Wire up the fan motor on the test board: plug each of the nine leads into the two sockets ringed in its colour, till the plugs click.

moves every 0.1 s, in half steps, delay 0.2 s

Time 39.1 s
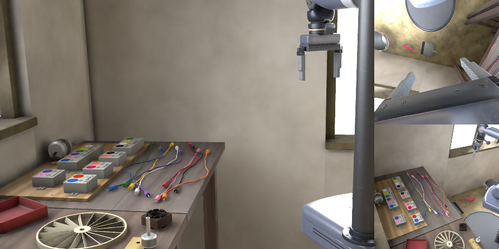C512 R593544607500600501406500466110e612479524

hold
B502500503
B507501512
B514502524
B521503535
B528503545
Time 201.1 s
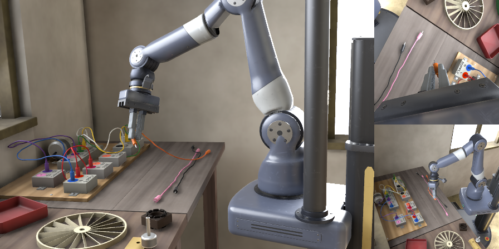C512 R453578580483593468424467444011e533484571

R452494546525480521500
R453496548525482521500
R453498548522482520500
R452500549522480520500
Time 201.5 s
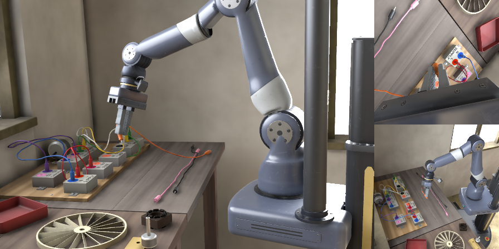C512 R443577589474595481437468429011e530485572

R452502549525480521500
R453508548525480521500
R455514547525480521500
R458526544525480521500
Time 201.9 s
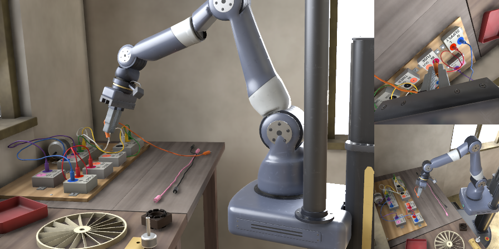C512 R432577600462592493454474415011e526487574

R465538537523480522500
R476548527522482520500
R483554518521482518500
R490554510518486516500
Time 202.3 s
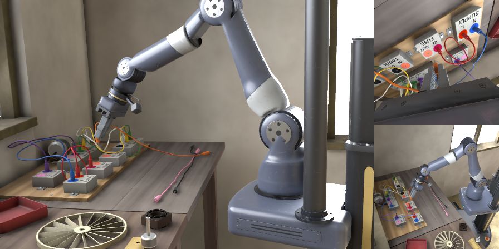C512 R423586609447585503472486405011e519491578

R497544506513492511500
R500532504
R501518502501498502500
R502508499
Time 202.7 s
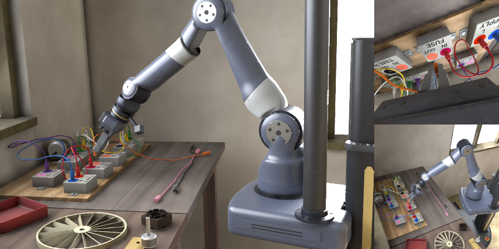C512 R421595611440579507480494402011e515493580

hold
hold
hold
R499498503
R498500505501500502500
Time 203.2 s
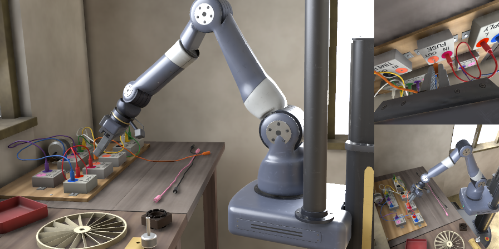C512 R421597611439579507481493402011e514494581

R500506504
R501510502501500502500
R501516502
R502520499503500501500
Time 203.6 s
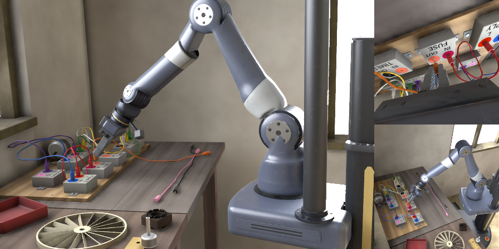C512 R420598612439579507481494402011e513495582

R502524499502500499500
R502526499500500496500
R502530499
R502528499497498495500
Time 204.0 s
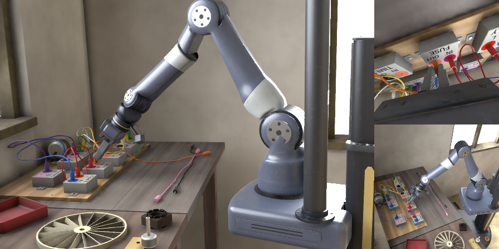C512 R420601612438578508481495402011e512496582

hold
hold
R502516499498500496500
R502504499
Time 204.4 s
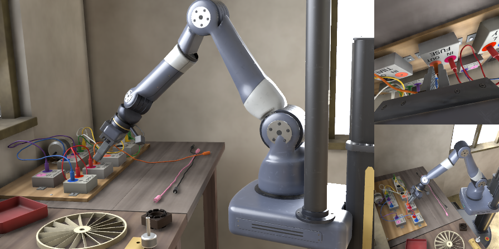C512 R420601612438578508481495402011e511496583

R502496499499500498500
R502492499
R502494499
R502498499
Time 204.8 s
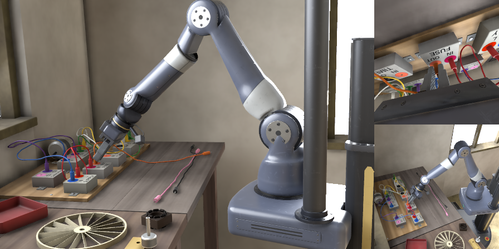C512 R420601612438578508481495402011e511496582

hold
hold
R502498499500500500513
hold
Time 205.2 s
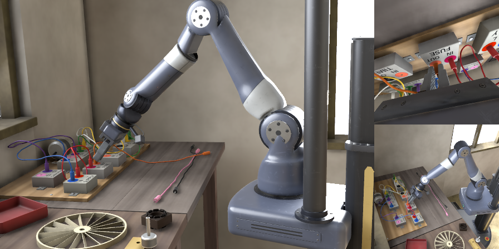C512 R420601612438578508481495402011e511496582

hold
hold
R503498501
R507492501
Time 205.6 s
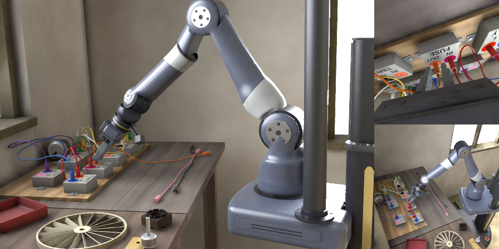C512 R420601612438578508481495402024e511496582

R515482499498502501500
R528468496495504498500
R537456496489508497500
R539450497485516497500
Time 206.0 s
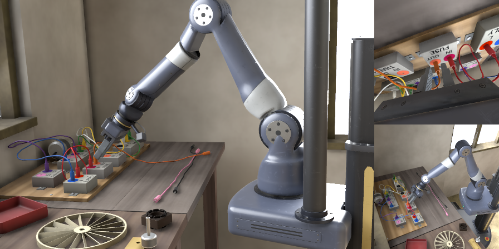C512 R422599612438578507480494402024e513495582

R542452498479522495500
R544460501476522493500
R548468508474524494500
R551478518472526495500
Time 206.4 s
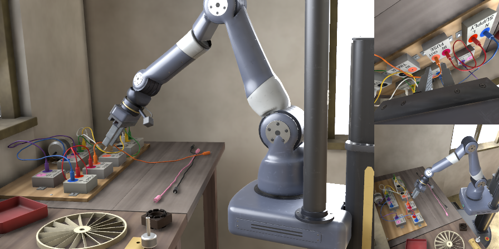C512 R432587611442582504466480408024e525488578

R550488525474524494500
R551494531473524492500
R552496533473524492500
R549498532474524494500
